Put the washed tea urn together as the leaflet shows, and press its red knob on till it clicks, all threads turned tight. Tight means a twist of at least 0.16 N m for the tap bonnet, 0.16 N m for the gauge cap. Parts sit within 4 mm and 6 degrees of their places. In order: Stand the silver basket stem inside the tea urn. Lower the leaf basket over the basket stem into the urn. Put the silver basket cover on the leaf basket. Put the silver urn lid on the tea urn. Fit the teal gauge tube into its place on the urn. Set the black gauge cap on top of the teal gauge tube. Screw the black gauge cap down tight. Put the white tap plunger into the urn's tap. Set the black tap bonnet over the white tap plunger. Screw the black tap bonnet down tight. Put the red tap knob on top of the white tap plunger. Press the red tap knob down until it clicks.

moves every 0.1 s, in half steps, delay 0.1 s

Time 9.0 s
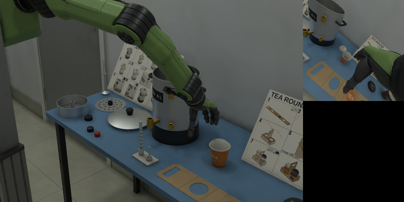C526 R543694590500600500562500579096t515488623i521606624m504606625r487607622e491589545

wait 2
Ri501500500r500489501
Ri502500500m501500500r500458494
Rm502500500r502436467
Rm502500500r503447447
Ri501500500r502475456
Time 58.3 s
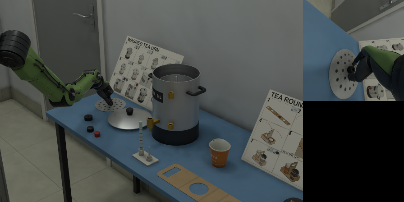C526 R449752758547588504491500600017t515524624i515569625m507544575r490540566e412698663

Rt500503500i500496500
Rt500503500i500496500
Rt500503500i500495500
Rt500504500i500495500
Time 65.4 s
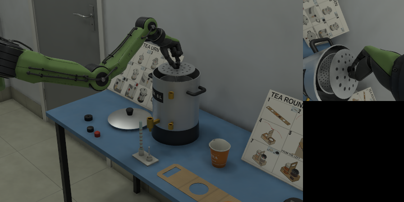C526 R527676689540588476551500586009t515529624i515562625m507545563r490543556e451667635

R500528500
R500526500502502499500
R498524501
R498518501
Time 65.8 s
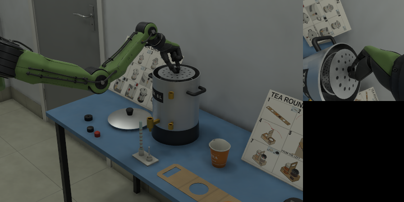C526 R527682689540589477552499585009t515529624i515562625m507545563r490543556e450670633

R498516501
R500518500
R501522502
R501524502
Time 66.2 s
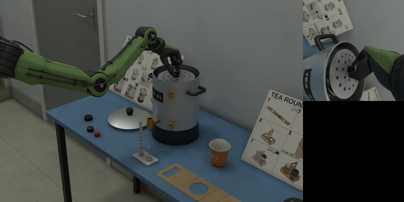C526 R528686689540588477552499585009t515529624i515562625m507545563r490543556e449672633

R498520501
R498514501
hold
hold
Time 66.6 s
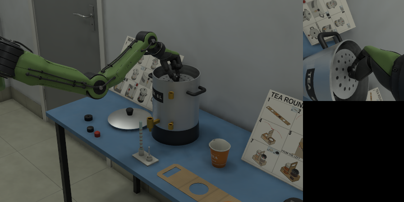C526 R527689689540588477552499585009t515529624i515562625m507545563r490543556e449673632

R500504500t501510498i502489497
Rt500503499i500496499
Rt500499500i500501500
Rt500498500i500502500
Rt500497500i500503500
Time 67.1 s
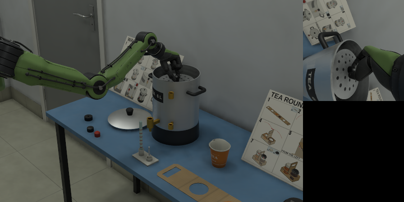C526 R527690689540589477552499585012t515527624i515563626m507545563r490543556e448673632

Rt501496500i500504500
Rt501494500i500508500m500499505r500498504
Ri500506500m500500504r500497506
Rt500495500m499498507r500498508
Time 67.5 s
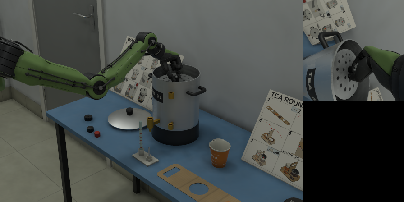C526 R527690689540589477552499585021t515522624i515571626m507545567r490540560e448673632

Rm499499507
Rr500500504
Rt500499501m500500502
Rt500501501m500500502r500500502
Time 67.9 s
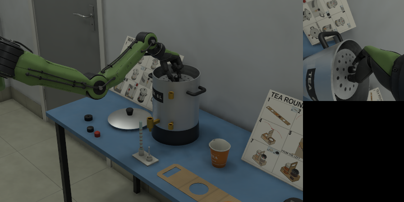C526 R527690689540589477552499585023t515519624i515571626m506543573r490540565e448673632

hold
Rt500502500
hold
hold
Rt501501499
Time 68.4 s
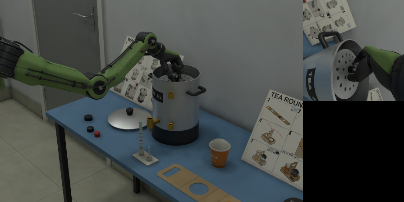C526 R528690689540589477552499585021t515522624i515571626m506543574r490540566e448673632

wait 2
R500500500
hold
Rt500500501
R500490500t500490501i500509500
R500470500t500488501i500510500
R500452500t500492500
R500442500
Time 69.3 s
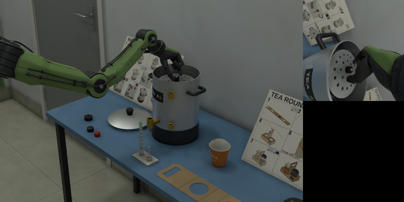C526 R528684689540589477552499585035t515512625i515580626m506543574r490540566e449671633

R499440498
R499440498
R498442501
R494448502500498500500
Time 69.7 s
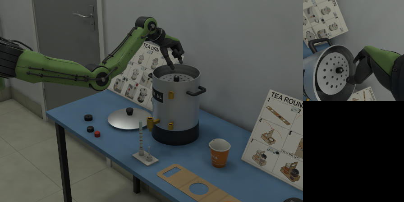C526 R527670689540589477552498585035t515512625i515581626m506543574r490540566e452664635

R479466512498494501500
R455490524496490501500
R434510536498486501500
R421524542498482501500
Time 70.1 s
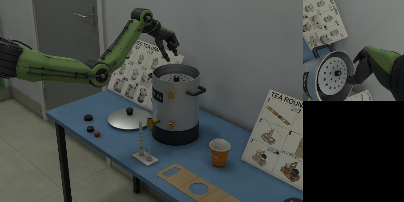C526 R519668693541589479545500589035t515512625i515581626m506543574r490540566e449666639

R416534546499480503500
R416542544499480503500
R418550543499478503500
R423558541500478500500
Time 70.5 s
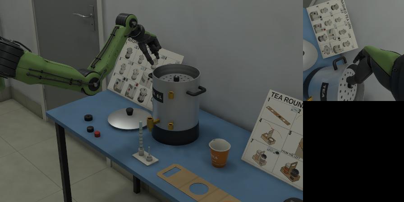C526 R501677703543589485531501595035t515512625i515581626m506543574r490540566e439676642

R428568538502480499500
R436576535501482502500
R445582532500482500500
R450588528500484500500
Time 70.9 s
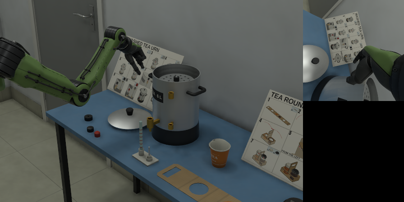C526 R487693711545589492516500599035t515512625i515581626m506543574r490540566e427688642

R456594526500486500500
R462594524502486499500
R467594520502488499500
R472596516500492500500
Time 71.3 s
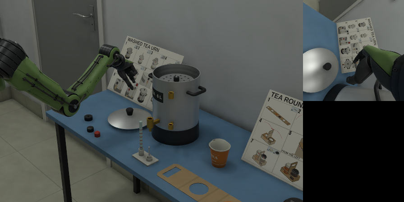C526 R478714716546589497507500600035t515512625i515581626m506543574r490540566e418696639

R481584513500494500500
R488562508
R492536503502498499500
R496514501
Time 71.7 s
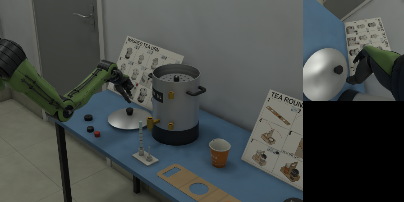C526 R476728718547588498504500600035t515512625i515581626m506543574r490540566e414699637

hold
R500500500
hold
R500510500
R500526500
R500540500
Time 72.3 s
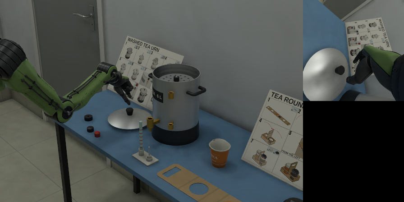C526 R476730718547588499504500600035t515512625i515581626m506543574r490540566e413700636

R500544500
R500540500500500500500
R500534500
R500528500
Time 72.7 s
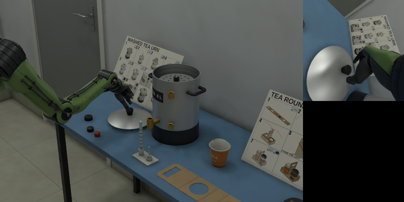C526 R476740718547588498504500600035t515512625i515581626m506543574r490540566e413700635

R500524500
R500518500
hold
hold
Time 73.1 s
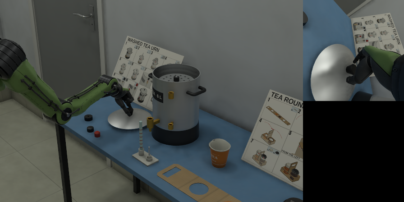C526 R476744718547588498504500600035t515512625i515581626m506543574r490540566e413700635

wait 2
Rt500505500i500496500
Rt500506500i500495500
hold
Rt500504500i500495500
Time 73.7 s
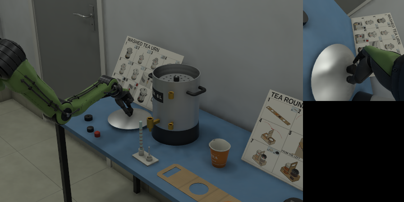C526 R476744718547588498504500600029t515517625i515578626m506543574r490540566e413700635

Rt500504500i500495500
Rt500504500i500495500
Rt500504500i500495500
Rt500505500i500495500
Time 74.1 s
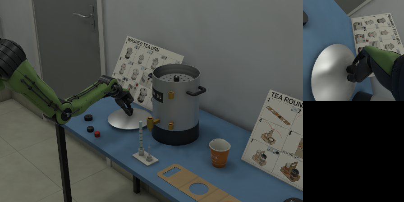C526 R476744718547588498504500600021t515521625i516572626m506543574r490540566e413700635

Ri499495500
Rt499505500i499494500
Rt500499500i500494500
Rt500505499i501495499
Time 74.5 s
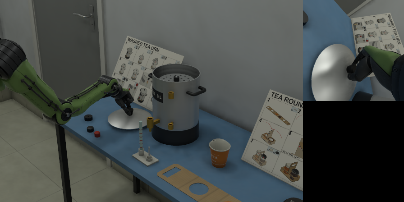C526 R476744718547588498504500600017t515524625i515568626m506543574r490540566e413700635

Rt501512497i502490497m500500497r500500498
Rt501519495i502485495r500500497
R500500500t501519495i502484495m500500497
Rt501519495i502483495m500500497r500500497
Rm500500497r500500497
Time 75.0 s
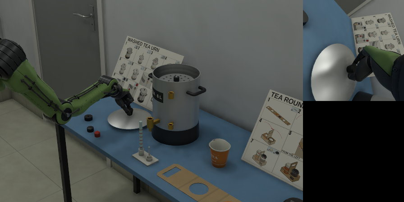C526 R476744718547588498504500600014t515525624i515566625m506543570r490540562e413700635

Rm500500497
Rm500500497r500500497
hold
Rm500500497r500501497
hold
Rm500500497r500501498
R500498500
R500496500
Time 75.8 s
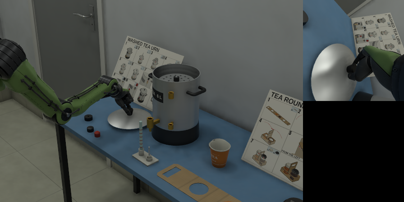C526 R476744718547588498504500600014t515526624i515566625m506544564r490541557e413700635

Rm500501499r500501499
hold
hold
R500480500
R500462500
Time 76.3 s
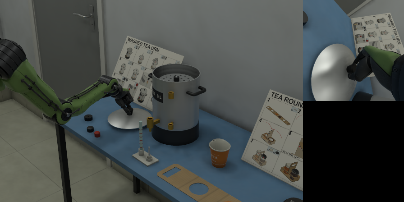C526 R476742718547588498504500600015t515526624i515566625m506544563r490542556e413700635

R498446501
R494434502500498500500
R488416502500496500500
R482402502500494500500
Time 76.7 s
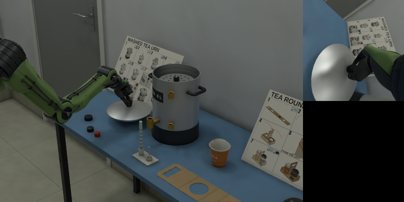C526 R474725718547588499502500600015t515526624i515566625m506544563r490542556e413699637

R475396502500494500500
R472396504498492501500
R472398504498492501500
R472398504500492500500
